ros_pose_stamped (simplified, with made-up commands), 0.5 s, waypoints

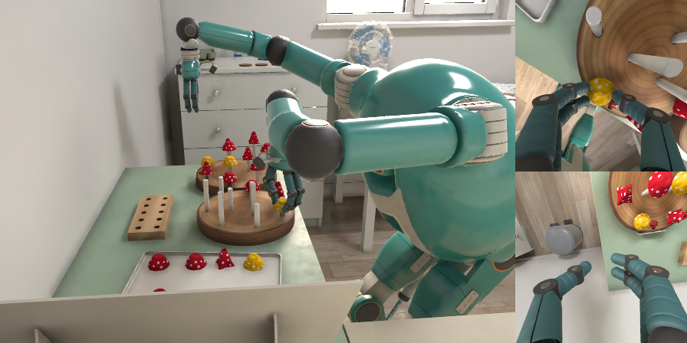R 506 -526 203, -1 0 -100, 29 96 0, 28, tips 0 -23 146, 12 22 146, -12 22 146. L 372 -33 68, 0 1 -100, 38 -92 -1, 31, tips 0 24 145, 12 -24 147, -12 -24 147. Base. Camera 677 874 528, -24 -90 -37, -96 27 -1
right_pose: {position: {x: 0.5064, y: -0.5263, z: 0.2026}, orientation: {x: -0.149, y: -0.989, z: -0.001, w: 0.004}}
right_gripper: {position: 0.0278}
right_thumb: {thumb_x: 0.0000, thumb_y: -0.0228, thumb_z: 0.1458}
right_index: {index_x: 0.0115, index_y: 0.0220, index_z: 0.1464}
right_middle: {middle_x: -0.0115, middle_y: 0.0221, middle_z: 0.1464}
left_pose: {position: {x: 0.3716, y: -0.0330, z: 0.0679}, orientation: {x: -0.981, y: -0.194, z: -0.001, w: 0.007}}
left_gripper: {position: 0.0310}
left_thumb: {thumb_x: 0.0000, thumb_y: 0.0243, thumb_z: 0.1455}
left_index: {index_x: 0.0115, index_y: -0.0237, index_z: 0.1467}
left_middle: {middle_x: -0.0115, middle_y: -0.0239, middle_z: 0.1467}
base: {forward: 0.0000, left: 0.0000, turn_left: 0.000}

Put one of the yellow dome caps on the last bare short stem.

right_pose: {position: {x: 0.5064, y: -0.5263, z: 0.2027}, orientation: {x: -0.149, y: -0.989, z: -0.001, w: 0.003}}
right_gripper: {position: 0.0279}
right_thumb: {thumb_x: 0.0000, thumb_y: -0.0235, thumb_z: 0.1457}
right_index: {index_x: 0.0115, index_y: 0.0223, index_z: 0.1464}
right_middle: {middle_x: -0.0115, middle_y: 0.0226, middle_z: 0.1471}
left_pose: {position: {x: 0.3716, y: -0.0330, z: 0.0625}, orientation: {x: -0.981, y: -0.194, z: -0.001, w: 0.007}}
left_gripper: {position: 0.0161}
left_thumb: {thumb_x: 0.0000, thumb_y: 0.0193, thumb_z: 0.1441}
left_index: {index_x: 0.0115, index_y: -0.0194, index_z: 0.1456}
left_middle: {middle_x: -0.0115, middle_y: -0.0219, middle_z: 0.1467}
base: {forward: -0.0001, left: 0.0001, turn_left: 0.000}
